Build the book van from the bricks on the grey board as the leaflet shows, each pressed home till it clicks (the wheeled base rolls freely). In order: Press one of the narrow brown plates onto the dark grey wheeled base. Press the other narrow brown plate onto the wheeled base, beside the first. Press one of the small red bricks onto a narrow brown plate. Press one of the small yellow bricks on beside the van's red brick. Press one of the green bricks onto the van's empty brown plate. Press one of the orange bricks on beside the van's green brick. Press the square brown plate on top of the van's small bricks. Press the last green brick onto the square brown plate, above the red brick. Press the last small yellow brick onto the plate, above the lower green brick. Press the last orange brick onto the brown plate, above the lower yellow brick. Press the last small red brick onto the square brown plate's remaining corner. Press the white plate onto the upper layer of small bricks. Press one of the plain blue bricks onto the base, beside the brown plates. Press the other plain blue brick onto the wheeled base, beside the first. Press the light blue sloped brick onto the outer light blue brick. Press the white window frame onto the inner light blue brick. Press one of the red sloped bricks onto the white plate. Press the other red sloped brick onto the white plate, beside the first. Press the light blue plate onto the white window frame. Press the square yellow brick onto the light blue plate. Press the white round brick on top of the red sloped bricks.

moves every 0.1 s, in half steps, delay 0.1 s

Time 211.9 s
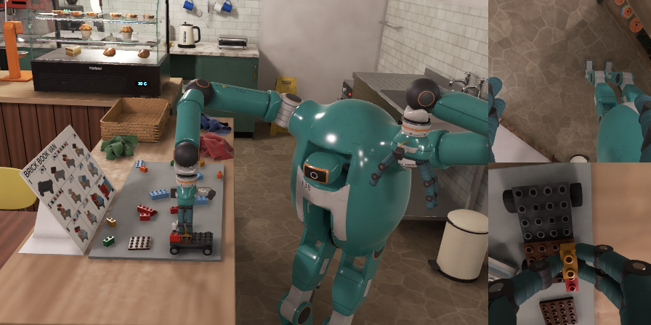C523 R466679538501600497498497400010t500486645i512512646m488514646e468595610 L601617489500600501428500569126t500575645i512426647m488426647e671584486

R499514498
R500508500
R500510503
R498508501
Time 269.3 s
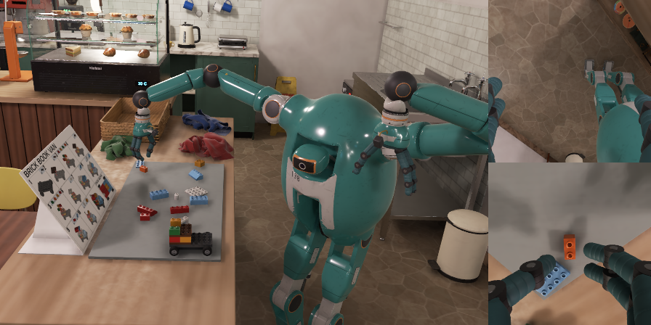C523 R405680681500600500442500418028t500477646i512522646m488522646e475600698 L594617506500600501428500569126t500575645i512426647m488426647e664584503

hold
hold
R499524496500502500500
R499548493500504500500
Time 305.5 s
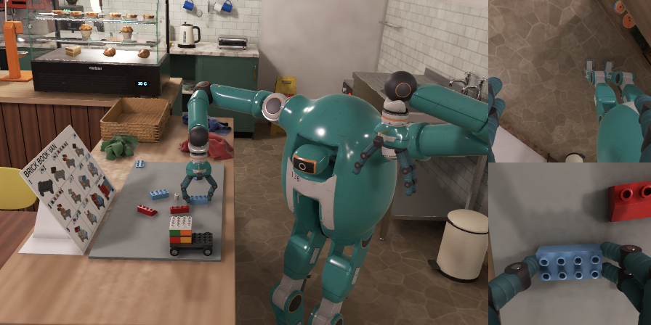C523 R467693616500600500401500483058t500463645i512537646m488537646e467615688 L594617506500600501428500569126t500575645i512426647m488426647e664584502

R500482497500498500500
R502470483500492500500
R503460459500482500500
R507454434501468502500
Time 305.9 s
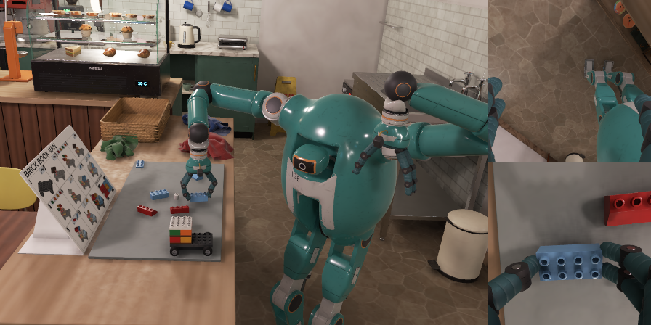C523 R467686612500600499403500477057t500463645i512537646m488537646e465616685 L594617506500600501428500569126t500575645i512426647m488426647e664584502

R509450411501452502500
R510448396500438500500
R509450386500424500500
R513454380500416503500
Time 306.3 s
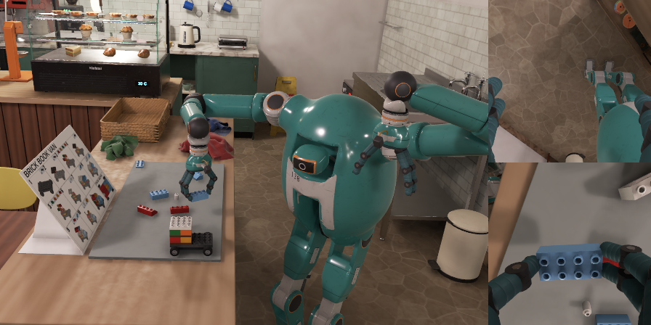C523 R469675589501600500423500436057t500463645i512537646m488537646e458624663 L594617506500600501428500569126t500575645i512426647m488426647e664584502

R515456379500414503500
R513460378498416501500
R512466376498420501500e510472377
R511476385498432501500e518464390
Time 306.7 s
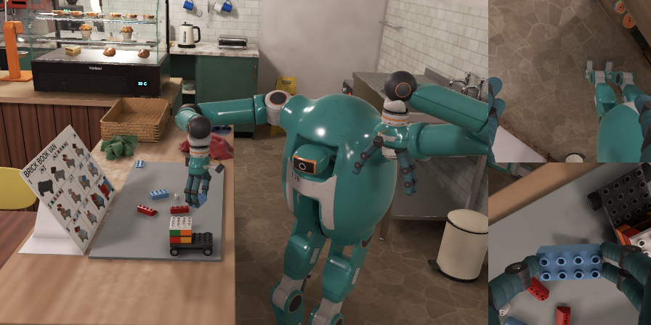C523 R473667562500600500477501403057t500463645i512537646m488537646e458623634 L594617506500600500428500569126t500575645i512426647m488426647e664584502

R509486399498450501500e523478406
R508504425500466500500
R504516453498480501500
R501516479
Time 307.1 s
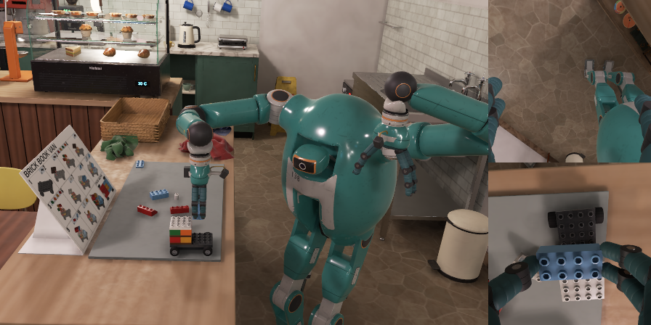C523 R474666545500600501505501400057t500463645i512537646m488537646e463620617 L594617505500600501428500569126t500575645i512426647m488426647e664584502

R501510494498498501500
hold
hold
hold
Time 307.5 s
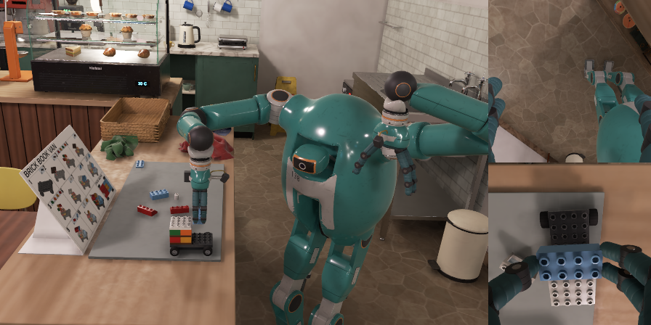C523 R474668544500600500506500400057t500463645i512537646m488537646e463621617 L594617506500600501428500569126t500575645i512426647m488426647e664584503

R497516500500500497500
R497534500502500496500
R497552500
R497562500
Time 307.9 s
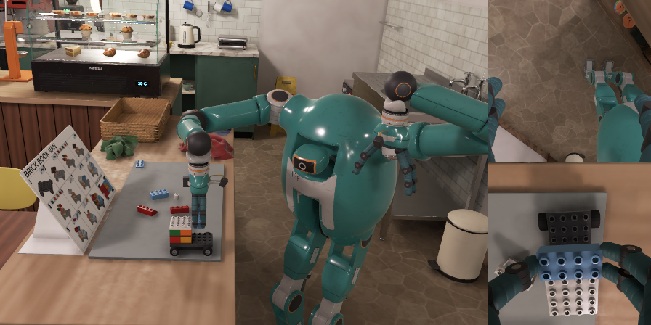C523 R474674544501600501506501400057t500463645i512537646m488537646e463625617 L594617506500600501428500569126t500575645i512426647m488426647e664584503

R497554500
R497536500
R499520498
R500512500
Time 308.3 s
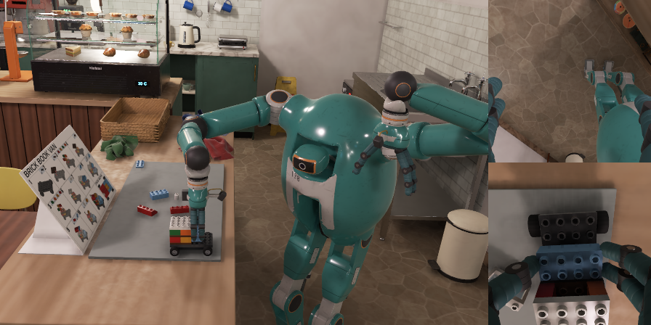C523 R473683544501600501506501400057t500463645i512537646m488537646e464629617 L594617506500600501428500569126t500575645i512426647m488426647e664584503

R500506500
hold
hold
R500502500
R500506500
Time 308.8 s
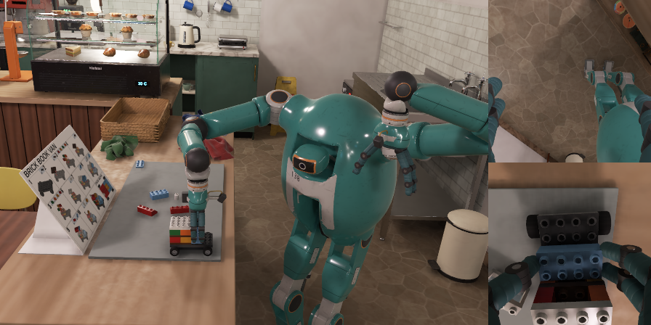C523 R473684544501600501506501400057t500463645i512537646m488537646e464630617 L594617506500600501428500569126t500575645i512426647m488426647e664584503

R500514500
R500522500
R500528500502500499500
R500532500
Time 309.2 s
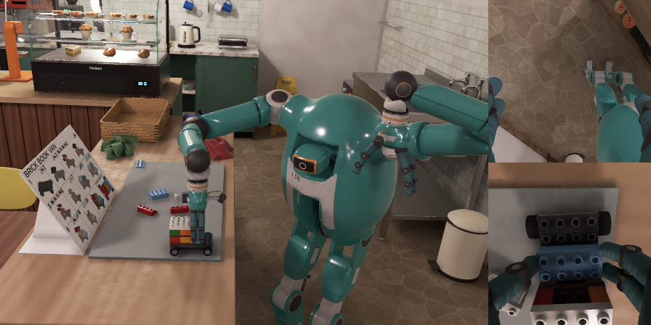C523 R473685544501600501506501400057t500463645i512537646m488537646e464630617 L594617506500600501428500569126t500575645i512426647m488426647e664584503

R500530500
hold
hold
hold
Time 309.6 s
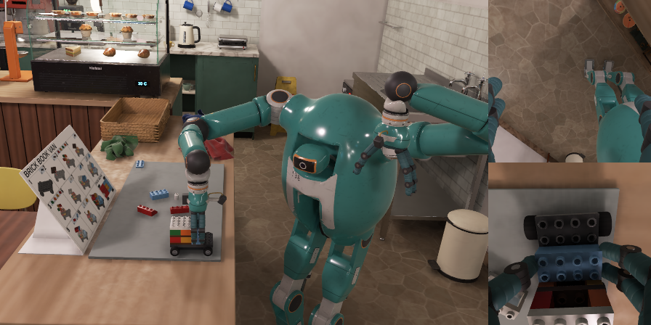C523 R474685544501600501506501400057t500462645i512536646m488536646e465630617 L594617506500600501428500569126t500575645i512426647m488426647e664584502

hold
hold
R498512501t500516498i500489499m500488499
R498500501t500501500i500499500m500499500
R498498501t500498500i500501500m500501500
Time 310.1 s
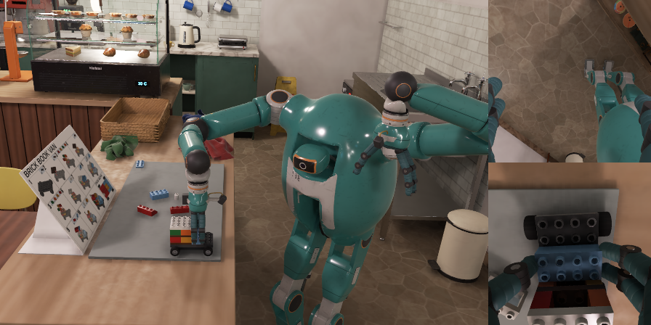C523 R474685544502600501506501400058t500462645i512536646m488536646e464630617 L594617506500600501428500569126t500575645i512426647m488426647e664584502

R498492501t500498500i500502500m500502500
R498474501t500497500i500503500m500503500
R500454500t500493500i500508500m500508500
R500434503500502500500t500494500
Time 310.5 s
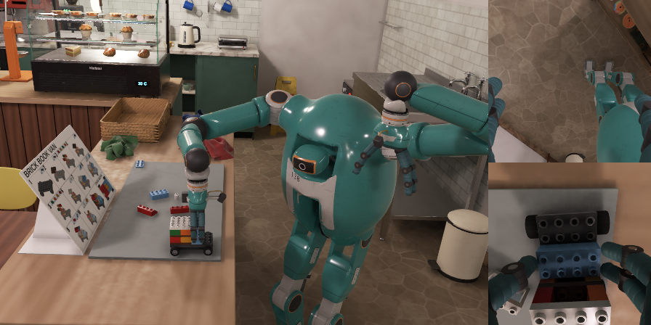C523 R473681544502600501506501400065t500458645i512540646m488540646e464628617 L594617506500600500428500569126t500575645i512426647m488426647e664584503

R493422511500504500500e492454506
R475438545500514500500
R456464583502526499500
R446492603502534499500
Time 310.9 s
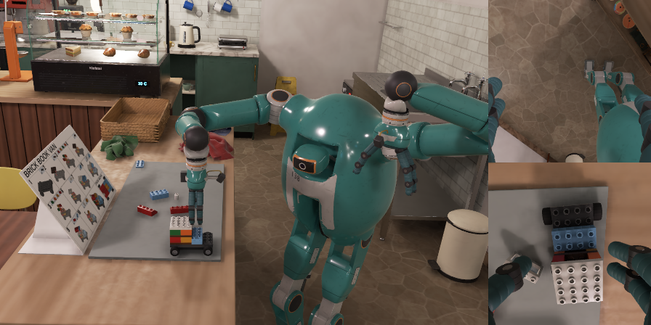C523 R470667551501600501498501400076t500453645i512546646m488546646e460620626 L594617505500600501428500569126t500575645i512426647m488426647e664584503

R442504604500540500500
R443514603500546500500
R445518602500550500500
R446522603502552499500
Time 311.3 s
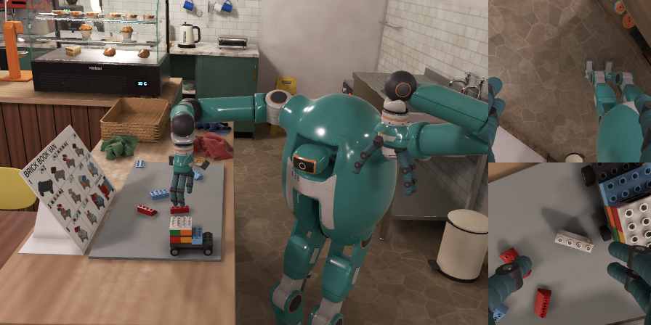C523 R457668574501600500466500406076t500453645i512546646m488546646e457620651 L594617506500600501428500569126t500575645i512426647m488426647e664584503

R445524602502552499500e511480601
R443526603500552500500
R445526602501550502500
R445528602503546500500
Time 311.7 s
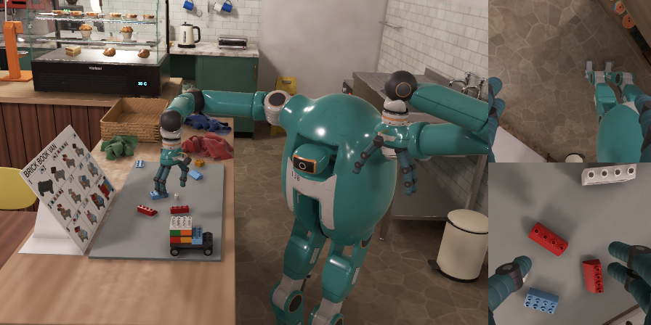C523 R445673597501600500432500426076t500453645i512546646m488546646e460615672 L594617506500600501428500569126t500575645i512426647m488426647e664584503

R445528599500540500500
R452526588500532500500
R460522575501522502500
R471516553501514502500
